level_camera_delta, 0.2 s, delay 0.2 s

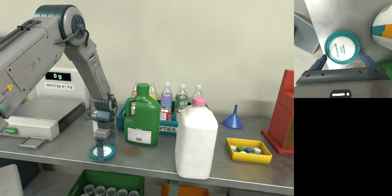R -154 510 727, 0 100 -1, 23 1 97, 107. Camera 527, 1 34 94, 100 -4 0

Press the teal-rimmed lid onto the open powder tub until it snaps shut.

R500427501503498500490
